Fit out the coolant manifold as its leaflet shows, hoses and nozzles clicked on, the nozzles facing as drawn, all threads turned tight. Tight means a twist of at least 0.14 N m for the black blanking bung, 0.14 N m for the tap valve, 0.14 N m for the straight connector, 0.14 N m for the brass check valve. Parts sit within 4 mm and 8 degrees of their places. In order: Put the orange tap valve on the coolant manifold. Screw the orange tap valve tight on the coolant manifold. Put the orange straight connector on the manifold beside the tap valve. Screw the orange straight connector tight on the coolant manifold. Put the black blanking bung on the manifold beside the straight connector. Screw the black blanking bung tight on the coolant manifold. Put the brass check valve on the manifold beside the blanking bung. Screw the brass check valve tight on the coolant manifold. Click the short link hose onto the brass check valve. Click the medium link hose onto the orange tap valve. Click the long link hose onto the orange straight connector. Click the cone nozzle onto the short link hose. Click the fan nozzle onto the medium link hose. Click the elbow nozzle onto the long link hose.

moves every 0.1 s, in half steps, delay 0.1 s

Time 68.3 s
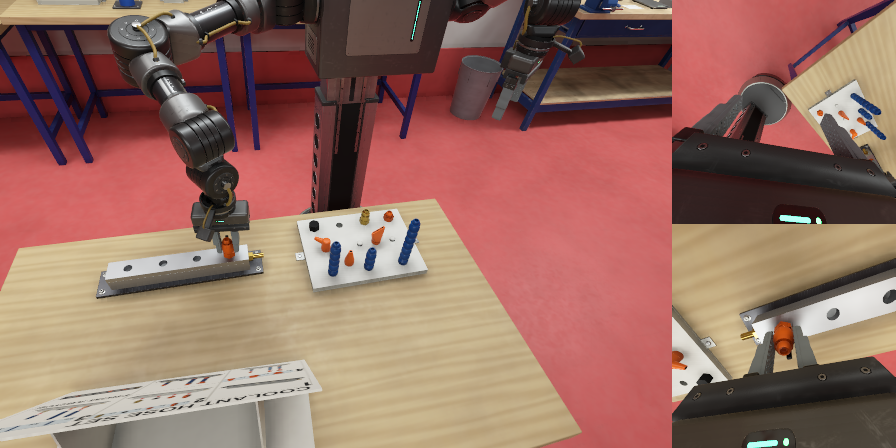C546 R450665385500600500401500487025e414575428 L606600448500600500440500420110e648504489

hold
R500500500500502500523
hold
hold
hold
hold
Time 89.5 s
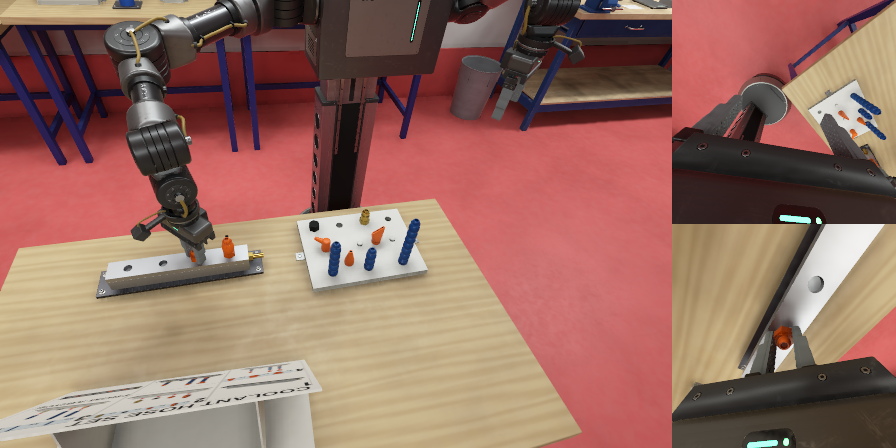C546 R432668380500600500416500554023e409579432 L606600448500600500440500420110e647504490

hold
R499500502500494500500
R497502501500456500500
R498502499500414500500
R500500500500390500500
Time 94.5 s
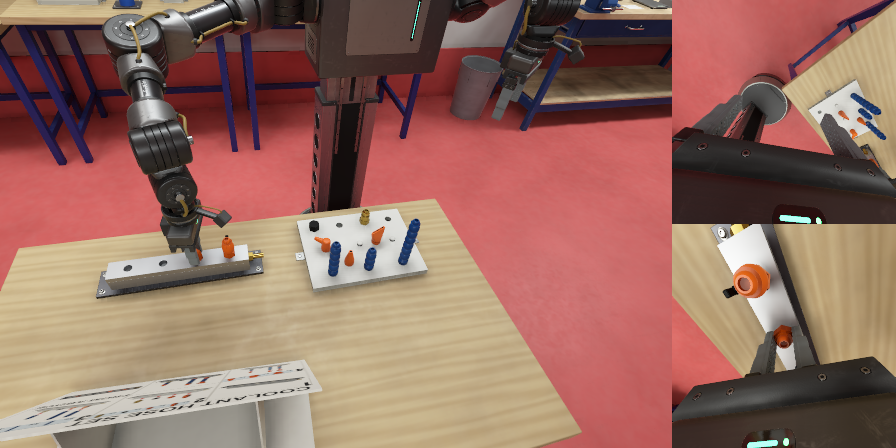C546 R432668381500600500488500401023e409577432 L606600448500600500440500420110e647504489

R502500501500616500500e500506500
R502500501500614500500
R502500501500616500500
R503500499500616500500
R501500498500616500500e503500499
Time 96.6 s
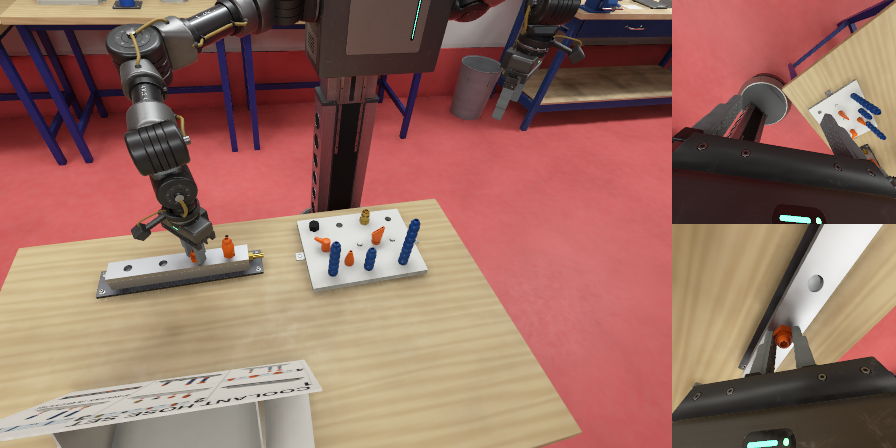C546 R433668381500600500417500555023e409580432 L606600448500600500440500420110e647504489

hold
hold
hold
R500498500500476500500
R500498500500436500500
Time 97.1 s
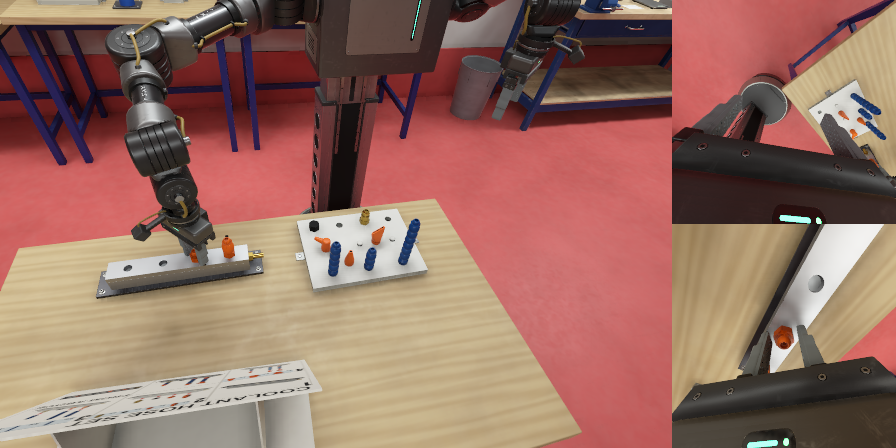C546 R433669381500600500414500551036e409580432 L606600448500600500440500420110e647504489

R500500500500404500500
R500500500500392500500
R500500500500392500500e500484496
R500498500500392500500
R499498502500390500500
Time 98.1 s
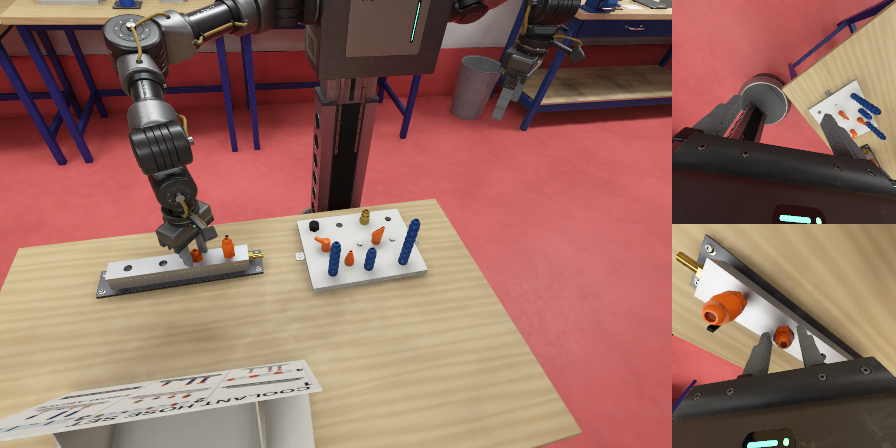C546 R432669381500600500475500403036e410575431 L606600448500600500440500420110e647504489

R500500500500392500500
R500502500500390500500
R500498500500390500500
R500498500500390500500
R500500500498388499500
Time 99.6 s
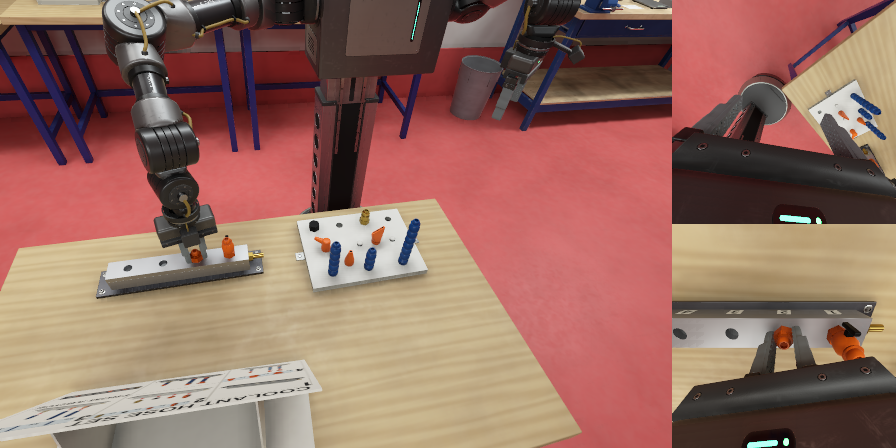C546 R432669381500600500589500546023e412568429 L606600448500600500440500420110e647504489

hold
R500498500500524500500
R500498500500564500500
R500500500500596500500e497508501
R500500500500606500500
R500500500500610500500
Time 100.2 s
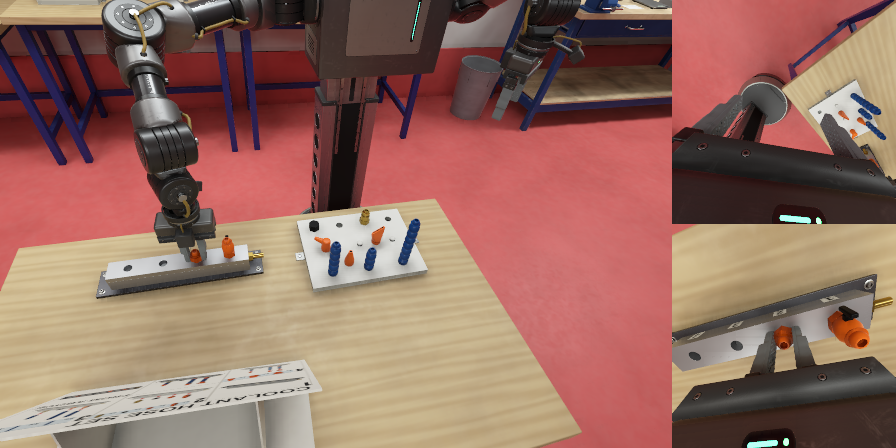C546 R432669381500600500600500501023e411570429 L606600448500600500440500420110e647504489

R500500500500610500500
R500500500500608500500
R500500500500608500500
R500500500500608500500e498504504
R500500500500610500500
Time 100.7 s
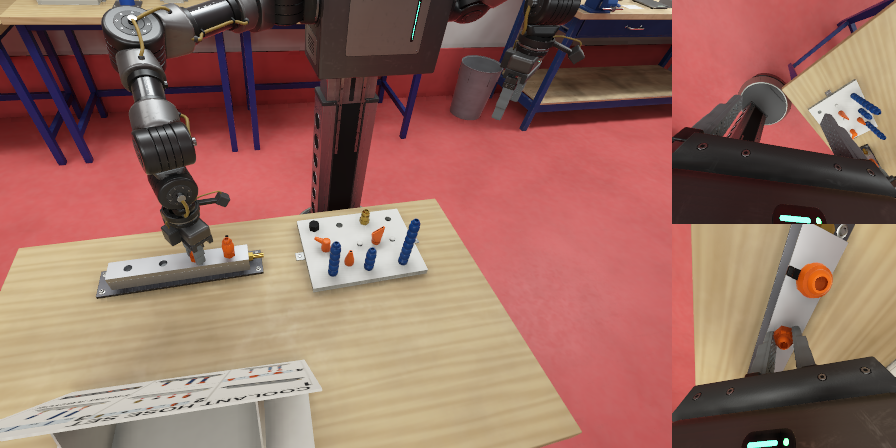C546 R433669381500600500560500420023e410573431 L606600448500600500440500420110e647504489

R500500500500610500500
R500500500500608500500
R500500500500608500500
R500500500500608500500
R500500500500608500500
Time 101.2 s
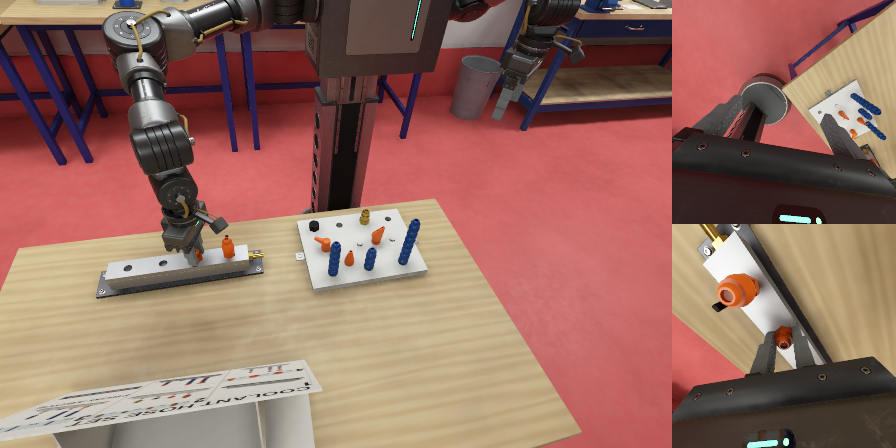C546 R433669381500600500479500402023e410575431 L606600448500600500440500420110e647504489

R500500500500608500500
R500500500500608500500e501506498
R500500500500610500500
R500500500500586500500
R500500500500546500500
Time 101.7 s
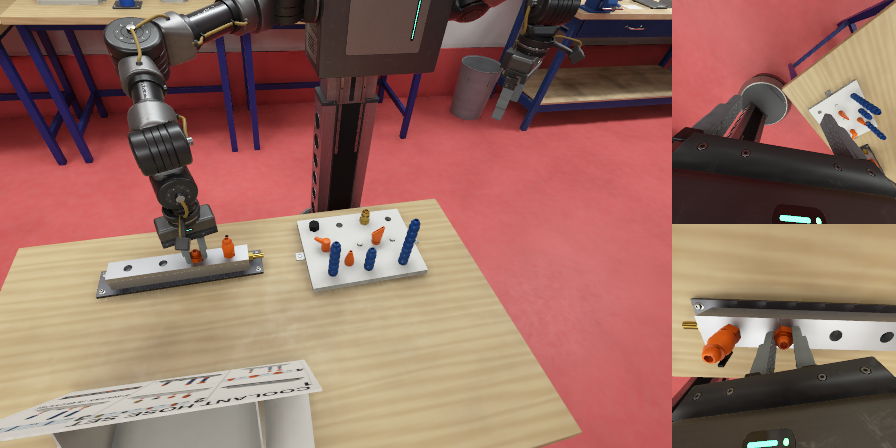C546 R432669381500600500405500467023e409578432 L606600448500600500440500420110e647504489

R500498500500516500500
hold
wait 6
R500496500500506500519
hold
hold
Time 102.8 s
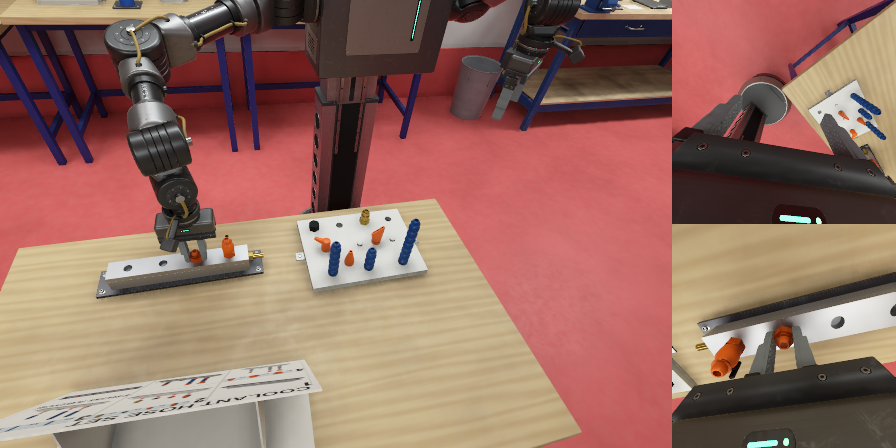C546 R432669380500600500402500478038e409578432 L606600448500600500440500420110e647504489

hold
hold
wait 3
R502502501
hold
hold
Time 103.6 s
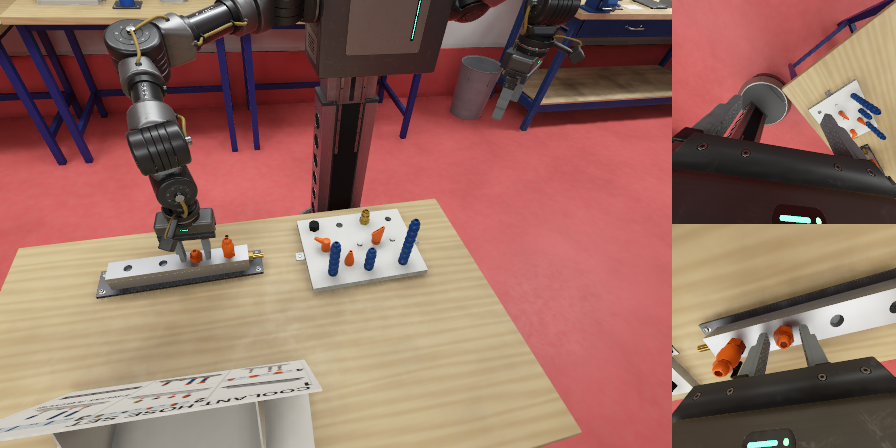C546 R433669381500600500402500480042e409578432 L606600448500600500440500420110e647504489

hold
R500478500
R502452501500498500500e493470501
R508426506500492500500e489444504
R520416514500480500500e490432502
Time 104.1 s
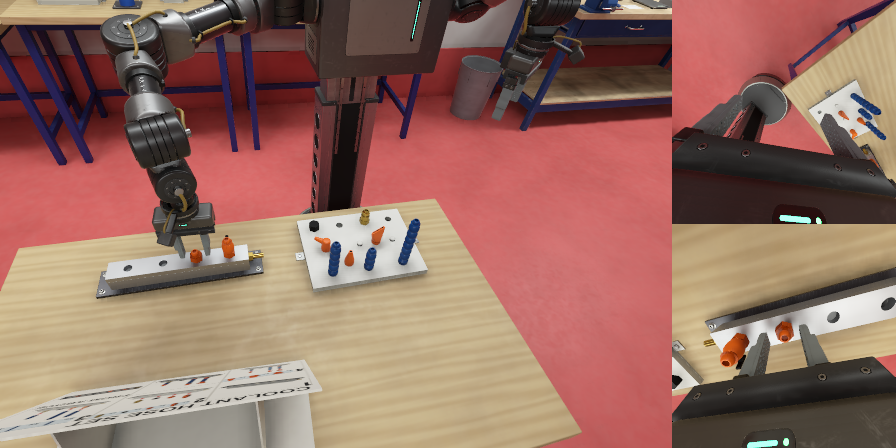C546 R433663380500600500402500479042e409576432 L606600448500600500440500420110e647504489

R544428524500458500500e498432499 Le502500501
R567454537502438501500e508440493
R584482547502420501500e523458484
R593500551502412501500e524478480
R596510554502408501500e531494475
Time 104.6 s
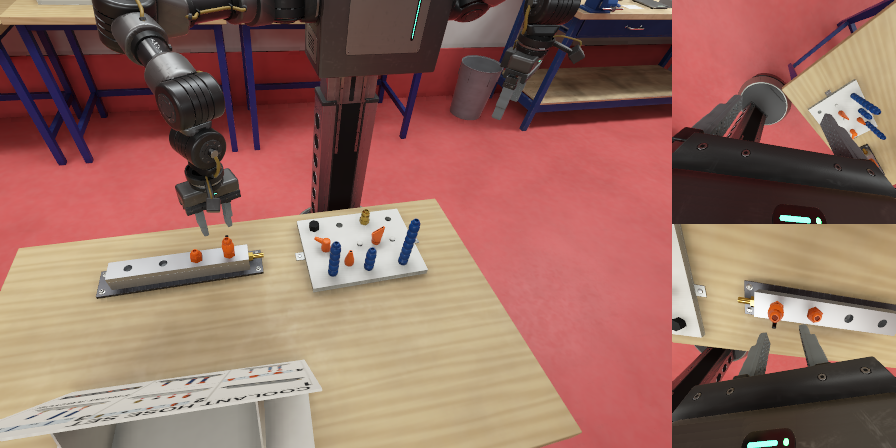C546 R450651390499600500429499430042e411560430 L606600448500600500440500420110e647504489

R599510553501408498500e537498473
R598510555501408498500e543496469
R598512555500408500500e551498464
R599508553500408500500e562498460
R598512555502408501500e572500458
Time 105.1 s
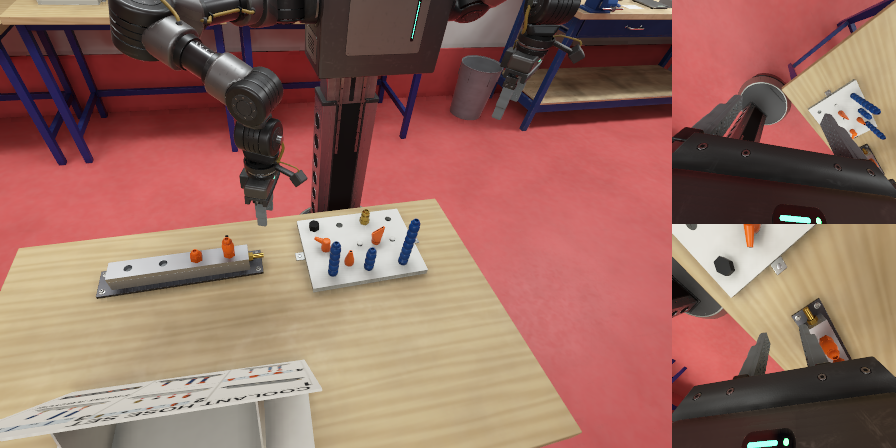C546 R472653402500600499494499400042e419560424 L606600448500600500440500420110e647504489

R598512555503408499500e580500459
R595514552501412498500
R581526545501424498500
R565538536500440500500
R537546521500464500500
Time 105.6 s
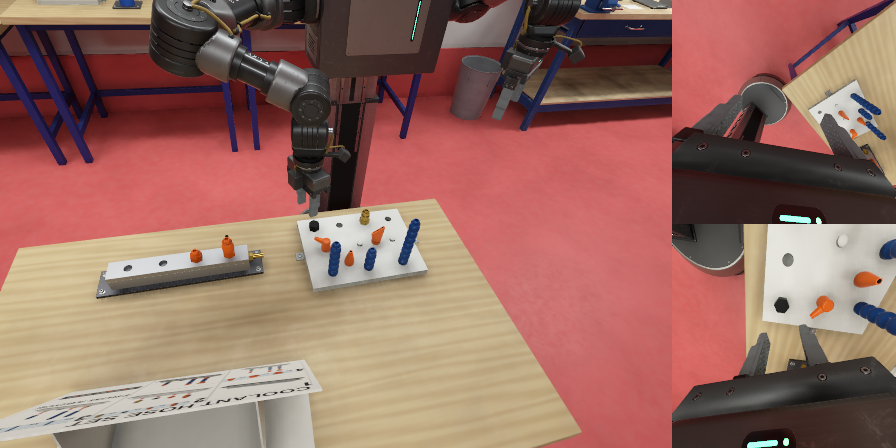C546 R495658414500600500563500422042e439561414 L606600448500600500440500420110e647504489

R516542509500484500500
R503528503
hold
R500500500
hold
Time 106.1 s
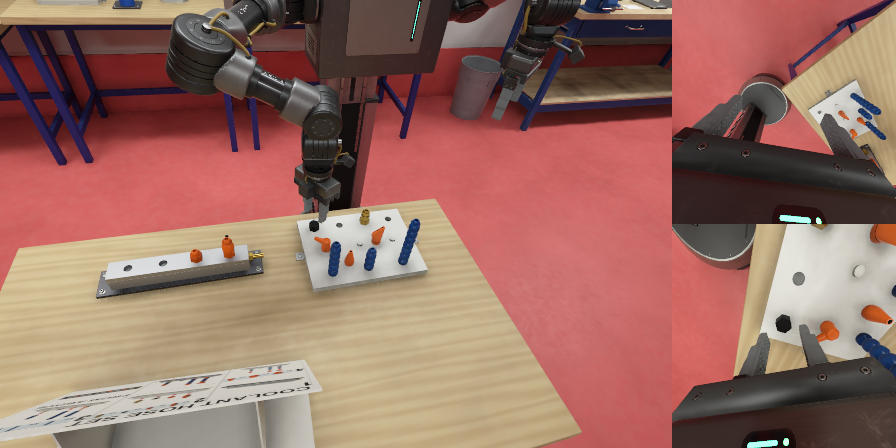C546 R498665416500600500571500430042e445567412 L606600448500600500440500420110e647504489

hold
R500516500
R500534500
R499548502500502500500
R500548500
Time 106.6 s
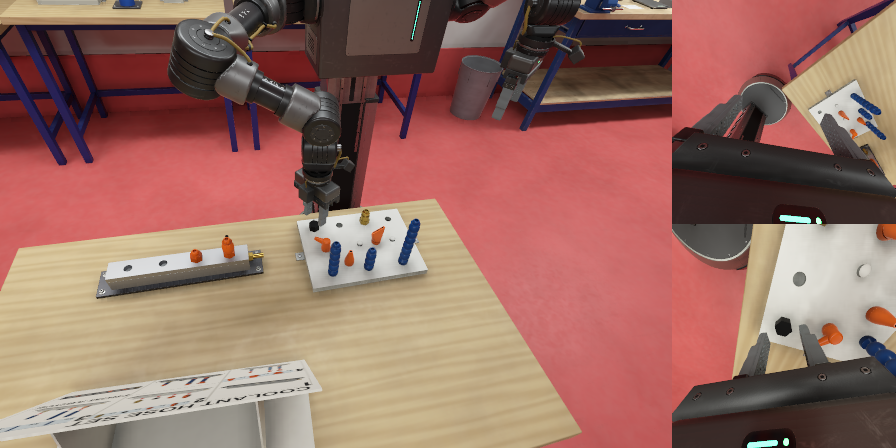C546 R498671416500600500571500429042e446571411 L606600448500600500440500420110e647504489

R500540500
R500528500
R499514502
hold
hold
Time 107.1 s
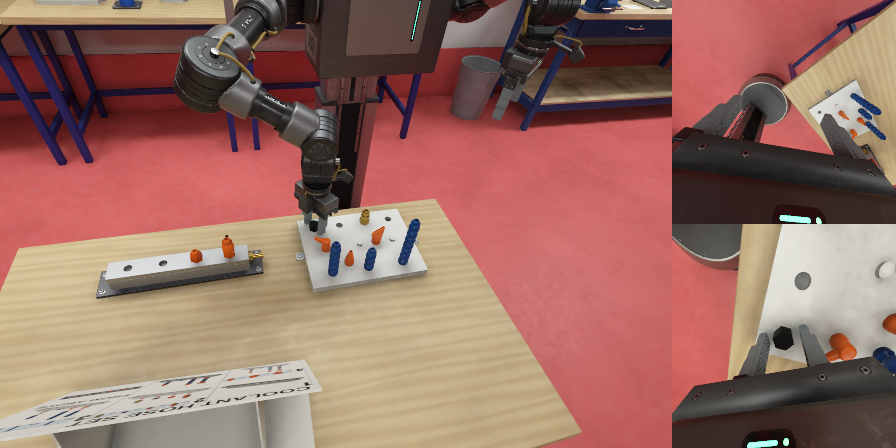C546 R498677416500600500571500429042e447576412 L606600448500600500440500420110e647504489

R500498500500502500460
R501500498500502500460
R500500500500500500460
R500500500
hold
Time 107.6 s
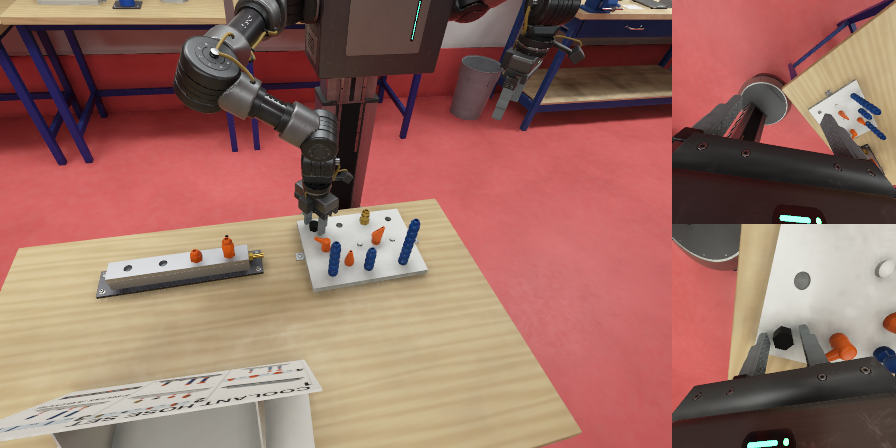C546 R498677416500600500570500429037e447576412 L606600448500600500440500420110e647504489

R500500500500500500463
hold
hold
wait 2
R500474500e496478498
R498448499500498500500e492458499
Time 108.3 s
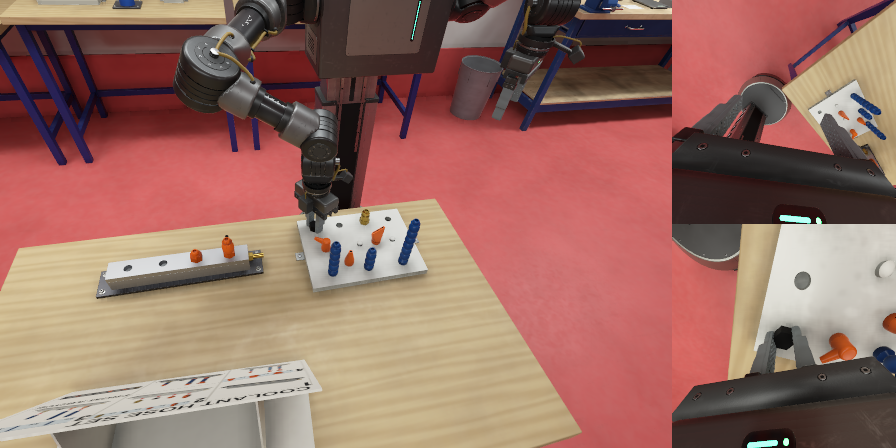C546 R498676416500600500570500429023e446575412 L606600448500600500440500420110e647504489

R486422492500490500500e477438503
R469416486500478500500e462434511
R439428470500456500500e430438523
R415450459502438501500
R397468451502428501500
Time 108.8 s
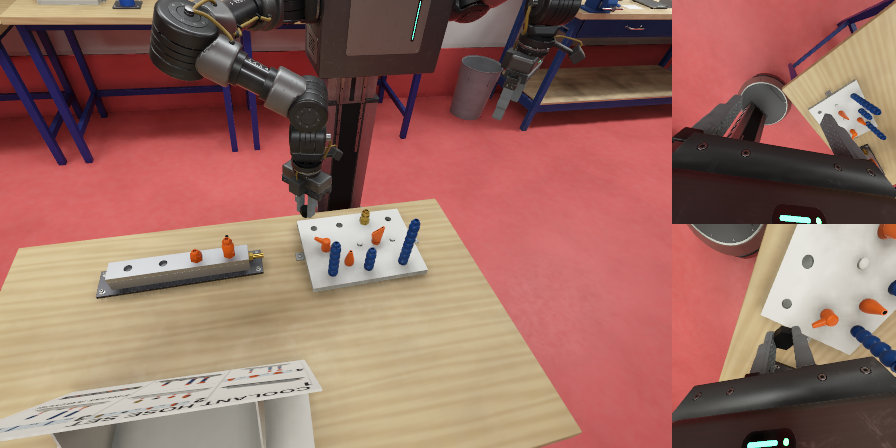C546 R487658411500600500587500451023e434561416 L606600448500600500440500420110e647504489

R392474447500424500500
R392476447500422500500
R394476448500422500500
R396476449500422500500e441480543
R392476447498422499500
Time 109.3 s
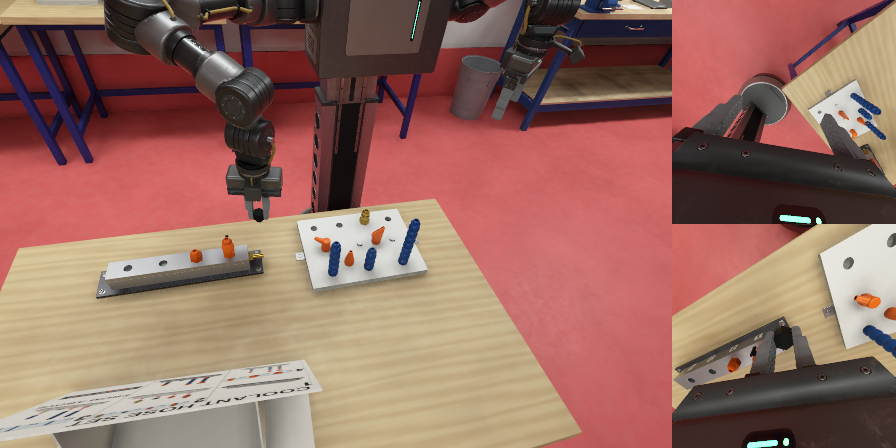C546 R463652400500600501600499508023e417558425 L606600448500600500440500420110e647504489

R392476447497422501500
R392476447499422502500
R395476446499422502500
R393478445499420502500e487484514
R396486449499422502500e496492505
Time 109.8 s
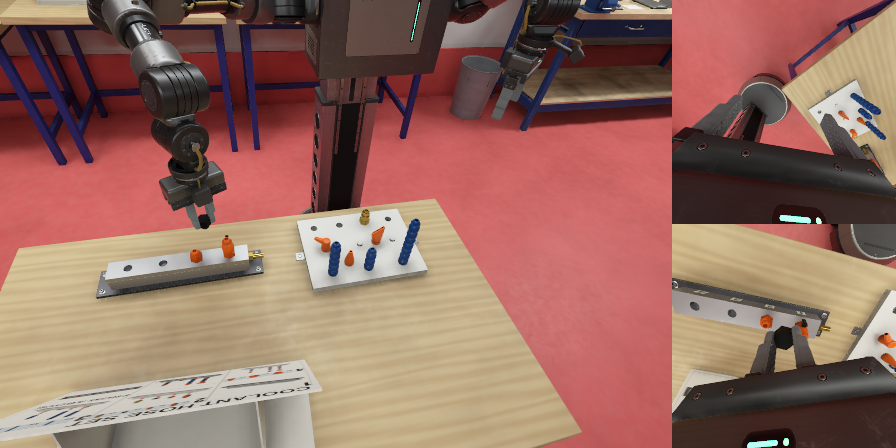C546 R434646385500600500568499573023e407554435 L606600448500600500440500420110e647504489

R400500450499424502500e502508496
R417532460499440502500e504532491
R441558471500456500500e512544483
R468566483500476500500e508546486
R488554492499488502500e504538491
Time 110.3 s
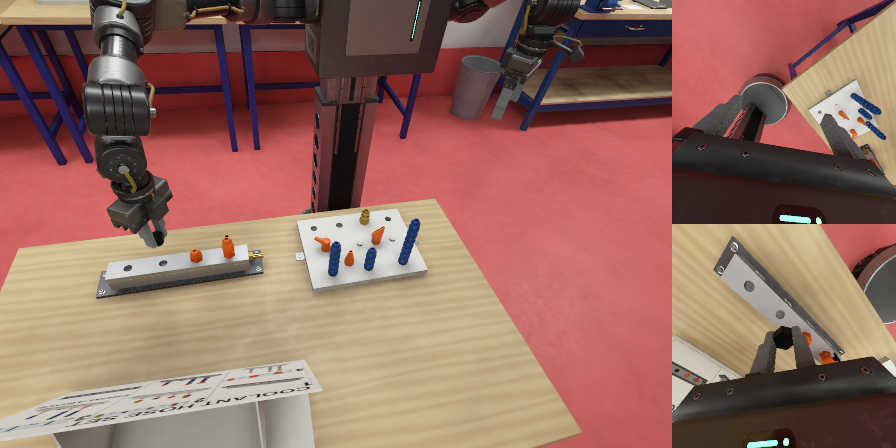C546 R415654376501600501529499596023e409560432 L606600448500600500440500420110e647504489

R500530500e499522497
hold
R502500501
hold
hold
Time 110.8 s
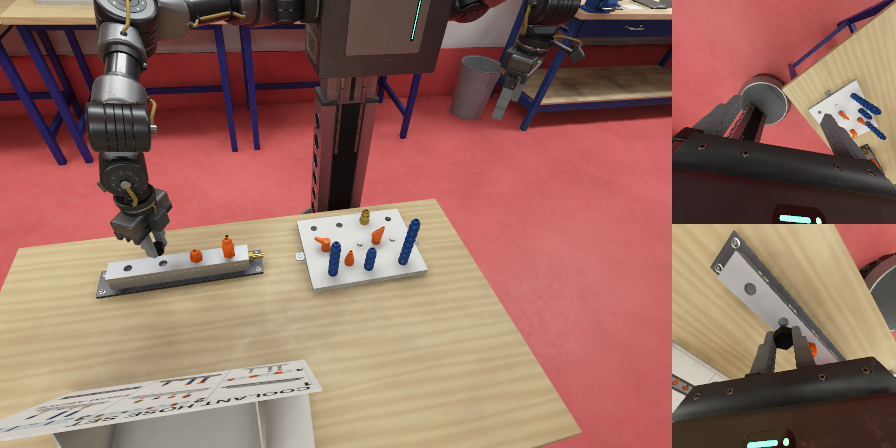C546 R415658376500600500527500596023e409563432 L606600448500600500440500420110e647504489

R500518500
R500534500
R500542500
R498536499498500499500
R499528502
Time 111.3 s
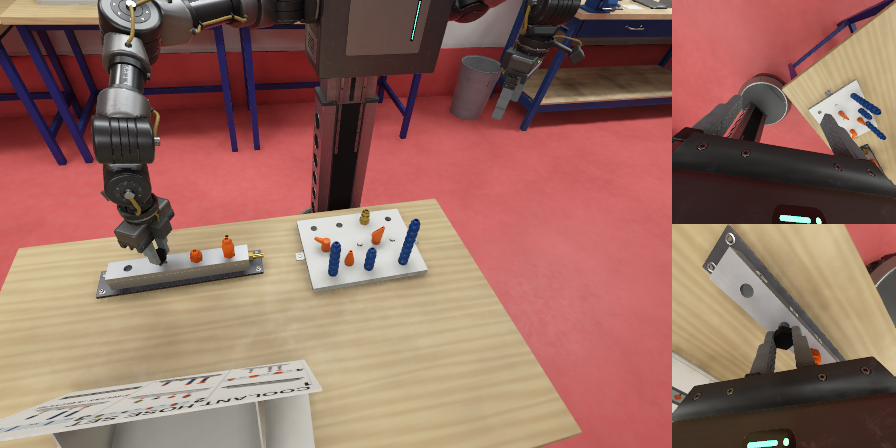C546 R415665376500600500527500596023e410567430 L606600448500600500440500420110e647504489

R499518502
R500510500
hold
hold
hold
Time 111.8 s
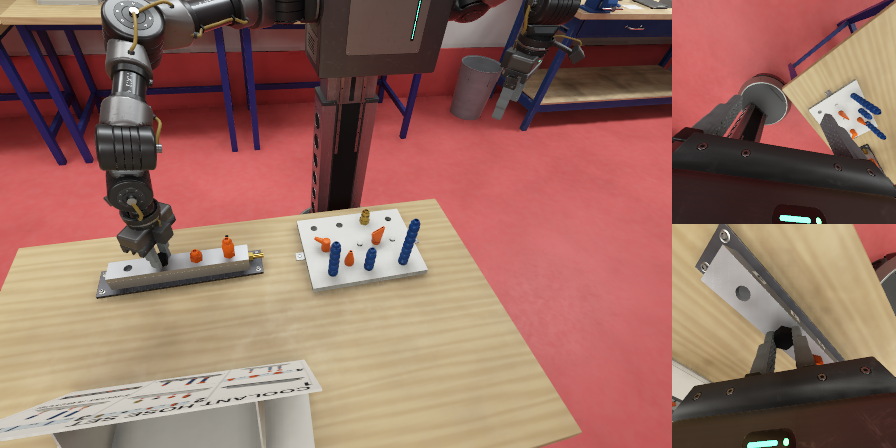C546 R415667376500600500527500596023e410568430 L606600448500600500440500420110e647504489

R500504500500542500500
R500504500500586500500
R500504500500610500500
R500504500500612500500
R501504498500614500500
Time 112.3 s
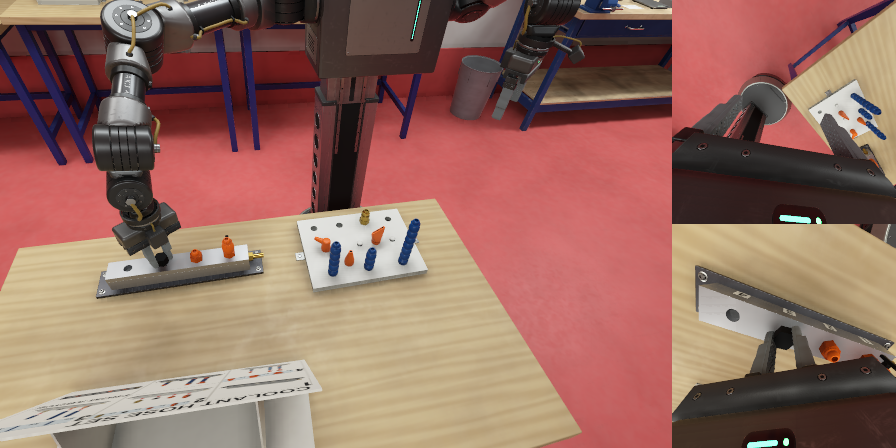C546 R415668376500600500580500560023e410571431 L606600448500600500440500420110e647504489

R501504498500612500500
R501504498500612500500
R501504498500612500500
R501504498500612500500
R501504498500612500500e500508504
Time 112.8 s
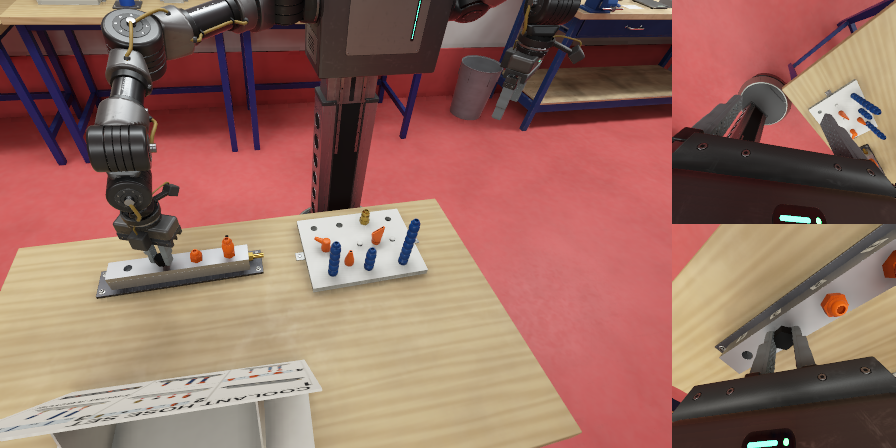C546 R415668376500600500597500477023e409574432 L606600448500600500440500420110e647504489

R501504498500612500500
R500504500500614500500
R498504499500612500500
R498504499500614500500
R498504499500612500500
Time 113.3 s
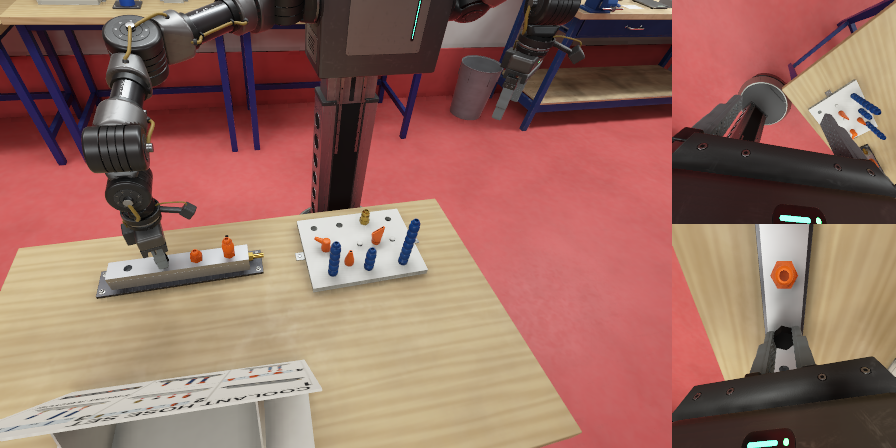C546 R415668376500600500528500404023e409578432 L606600448500600500440500420110e647504489

R500504500500612500500e500504500
R500504500500614500500
R500504500500612500500e499500502
R500504500500612500500e500498500
R500504500500612500500
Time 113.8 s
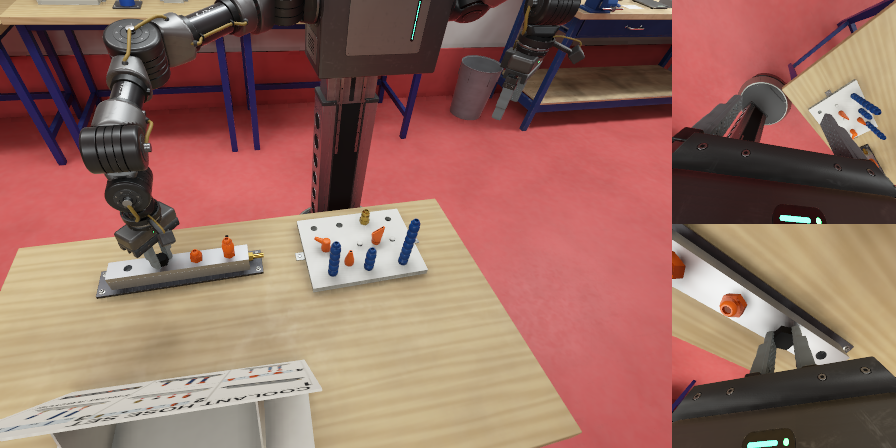C546 R415668376500600500437500423023e409578432 L606600448500600500440500420110e647504489

R500504500500612500500e500502500
R499502502500612500500
R499502502500610500500e499500497
R499502502500610500500
R499502502500612500500e499500502
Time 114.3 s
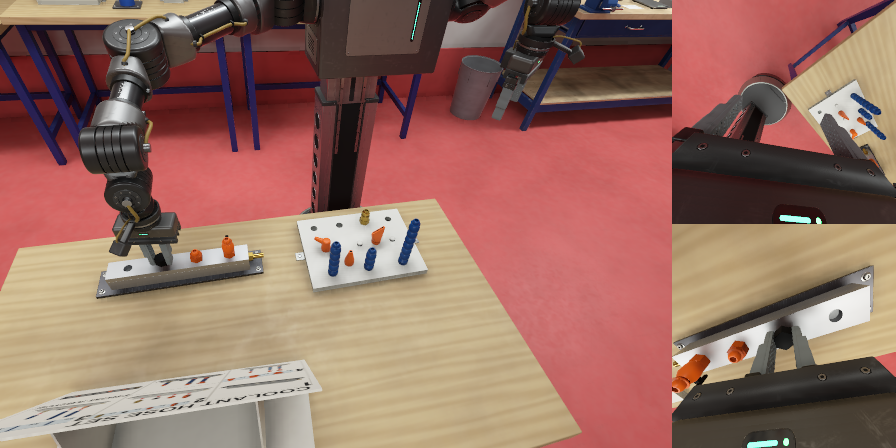C546 R415668376500600500400500507023e409579432 L606600448500600500440500420110e647504489

R500502500500606500500
R500502500500568500500
R502502501500530500500
hold
hold
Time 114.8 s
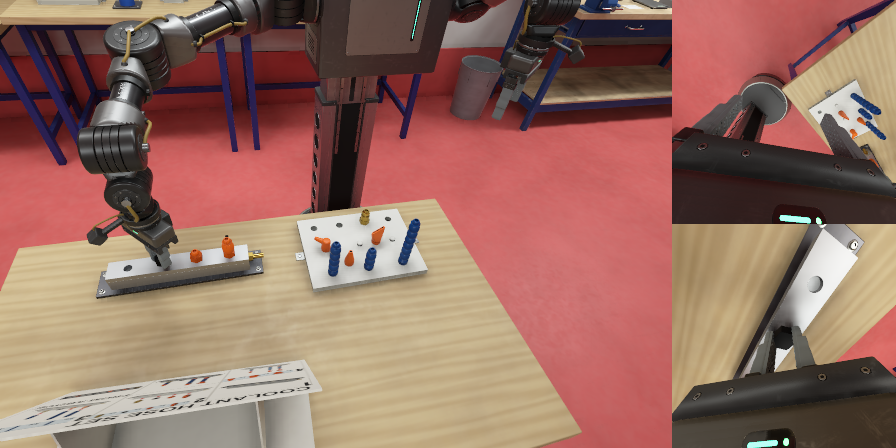C546 R415668376500600500417500555023e409579433 L606600448500600500440500420110e647504489

R502502501500498500513
hold
hold
hold
R500500500500492500500
R500498500500456500500
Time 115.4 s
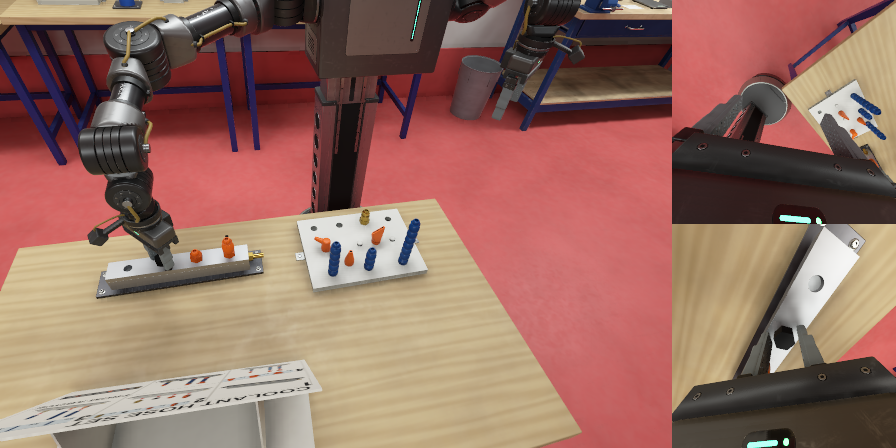C546 R415668376500600500416500555036e409579433 L606600448500600500440500420110e647504489

R500496500500414500500
R500498500500388500500
R500498500500384500500
R500500500500384500500e502482496
R500500500500386500500
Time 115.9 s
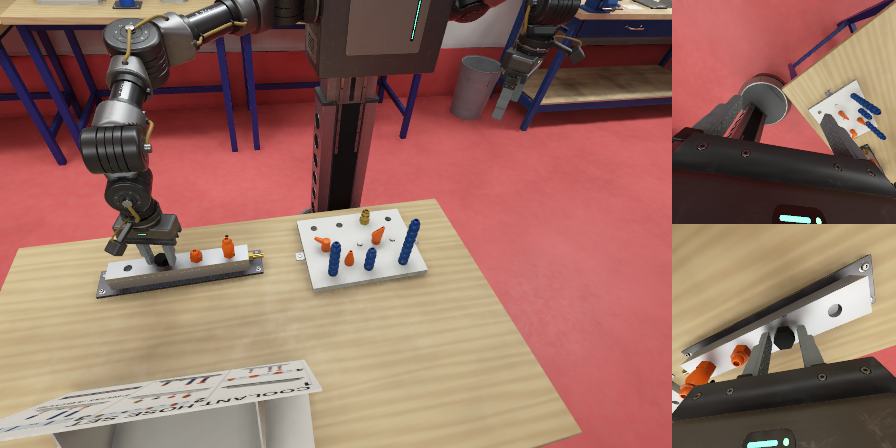C546 R415668376500600500402500479036e409577432 L606600448500600500440500420110e647504489

R500498500500382500500
R501498503500382500500
R500500500500384500500
R500500500500384500500
R500500500500384500500
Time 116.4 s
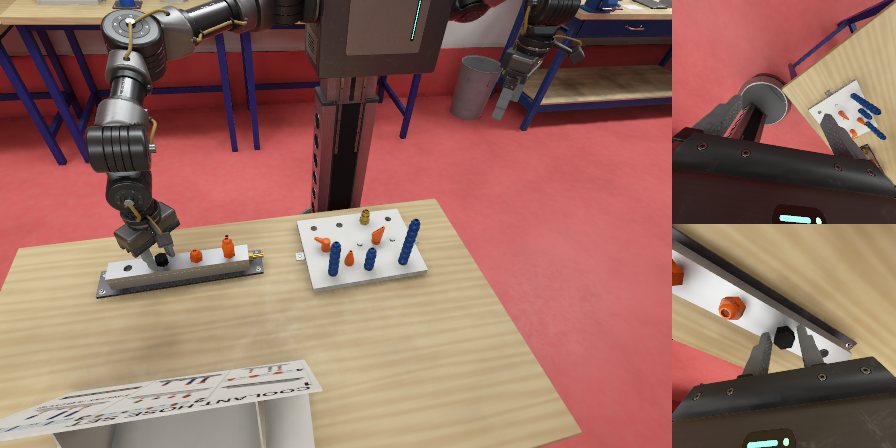C546 R415668376500600500456500410036e409574432 L606600448500600500440500420110e647504489

R500498500500386500500e503480497
R500500500500382500500
R500498500500384500500
R500500500500386500500
R500500500498384499500
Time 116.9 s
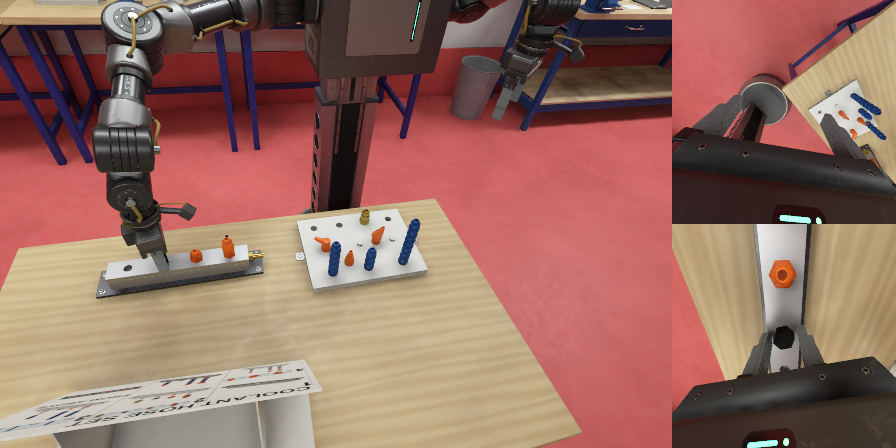C546 R415668376500600500561500421036e410570430 L606600448500600500440500420110e647504489

R500500500500384500500
R499500502500384500500
R502500501500384500500e500502500
R502498501500382500500
R499500502500384500500e496504498
